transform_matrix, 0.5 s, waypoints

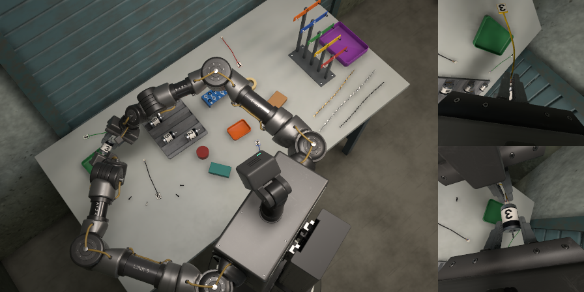R 703 36 231, 43 52 -74, 76 23 61, 35. L 693 99 218, 67 -19 -72, 74 24 63, 7. Base. Camera -69 370 1819, 25 -32 -92, -83 -56 -3
right matrix: -0.490 0.757 0.432 0.703 0.821 0.234 0.521 0.036 0.294 0.610 -0.736 0.231; gripper: 0.035
left matrix: -0.054 0.740 0.671 0.693 0.954 0.237 -0.185 0.099 -0.296 0.630 -0.718 0.218; gripper: 0.007
base: 0.000 0.000 0.000

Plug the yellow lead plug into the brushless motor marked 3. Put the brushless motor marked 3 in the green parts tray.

right matrix: -0.491 0.757 0.432 0.703 0.820 0.233 0.523 0.036 0.295 0.611 -0.735 0.231; gripper: 0.000
left matrix: -0.054 0.740 0.671 0.692 0.954 0.238 -0.185 0.095 -0.296 0.630 -0.718 0.220; gripper: 0.000
